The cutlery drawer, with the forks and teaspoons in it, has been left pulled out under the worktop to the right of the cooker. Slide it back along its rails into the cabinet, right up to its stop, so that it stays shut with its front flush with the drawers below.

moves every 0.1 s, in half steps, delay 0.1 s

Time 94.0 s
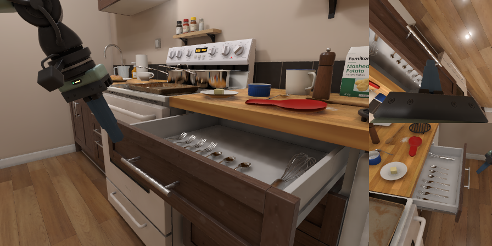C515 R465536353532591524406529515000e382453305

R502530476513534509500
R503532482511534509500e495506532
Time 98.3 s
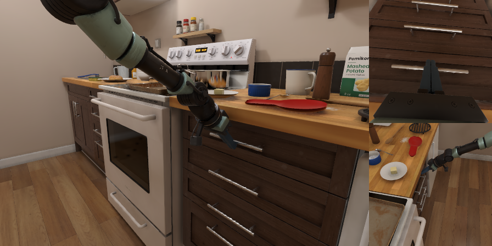C515 R538561408554571545435501576007e458471339

R455500464496500506540
R440498451487500513540
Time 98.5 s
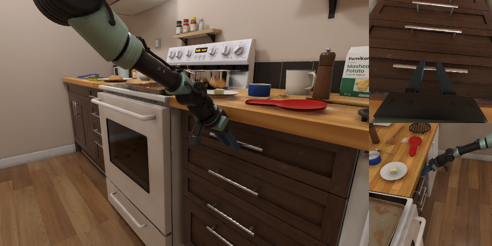C515 R536560406554571545435501576037e454473336

R436492447482500519529
R438488447480500522500
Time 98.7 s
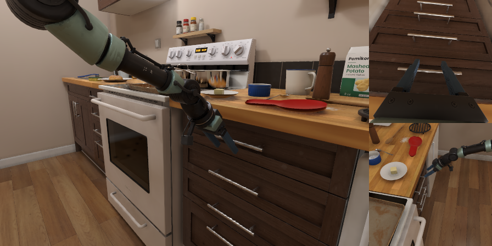C515 R530559401551575542435501576065e446475333

R440480449480500522500
R442470449484500519500
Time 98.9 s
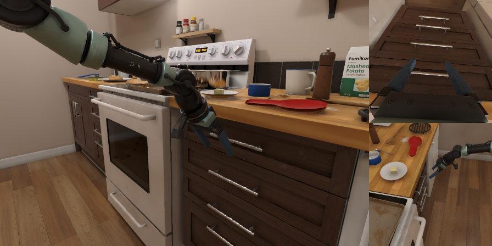C515 R523558395544582537435501576080e438476332

R453468458489500511500
R468474471e453498506
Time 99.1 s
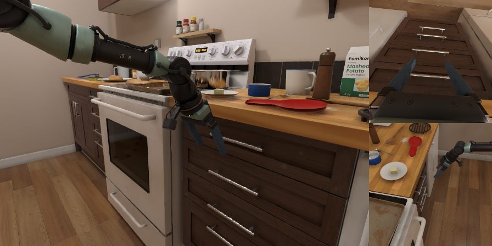C515 R517554390538587532435501576080e431477331

R481484484
hold
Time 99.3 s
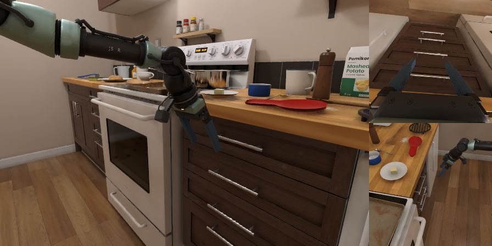C515 R513551386537588530435502576080e426476332

hold
hold
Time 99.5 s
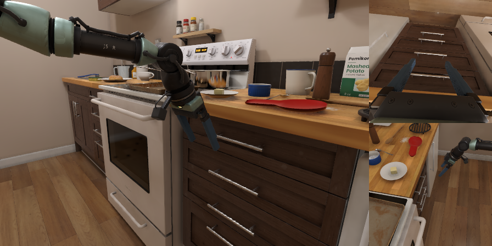C515 R513550386537588530435502576080e424476332

hold
hold
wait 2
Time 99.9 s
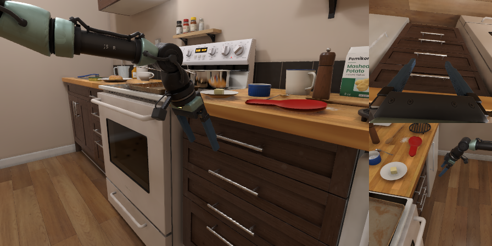C515 R513550386537588529435502576080e425476332

hold
hold
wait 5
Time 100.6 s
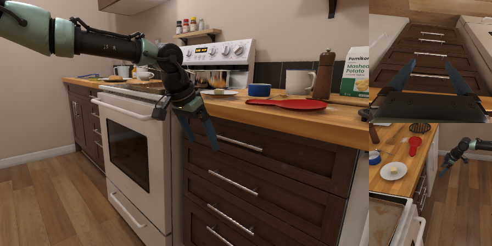C515 R513550386537588529435502576080e425476332

hold
hold
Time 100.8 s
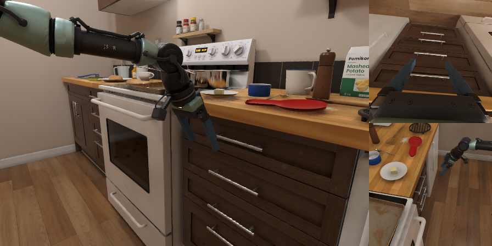C515 R513550386537588529435502576080e425476332

done
